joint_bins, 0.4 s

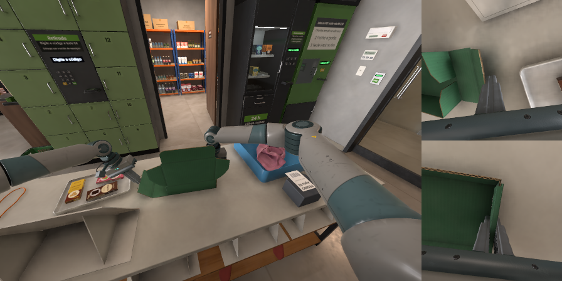R joints 88 24 -103 81 90 -75 -122, 680 -121 19, 0 0 -100, 1 -100 0, 9. L joints 87 46 -104 82 112 -60 -152, 676 254 28, 0 -41 -91, -1 91 -41, 0. Torso joints 694. Base. Camera 145 -14 618, 82 -14 -56, -17 -99 0

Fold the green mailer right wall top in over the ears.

128 128 128 128 128 128 128 0 136 121 131 135 126 124 145 30 128 128 128 128
